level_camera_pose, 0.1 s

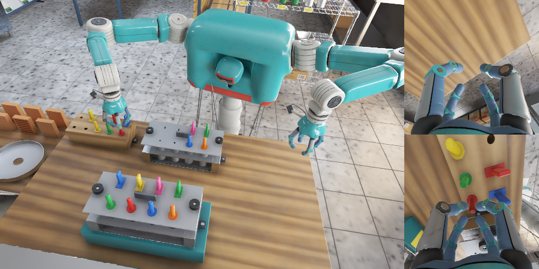R -286 686 735, 0 100 0, 93 0 36, 24, tips 0 -19 123, 19 0 122, 0 18 123, -19 0 123. L 373 627 595, 0 100 0, 4 0 100, 43, tips 0 28 123, 28 0 123, 0 -28 123, -29 0 123. Camera 810, 4 70 71, 100 -5 0
R428671434500600500593500536024t500500500i500500500m500500500r500500500 L593657399500600500504500600043t500500500i500500500m500500500r500500500

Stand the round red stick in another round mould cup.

R429675434500600500594500535017t500505500i491500500m500496500r504500500 L593657399500600500504500600044
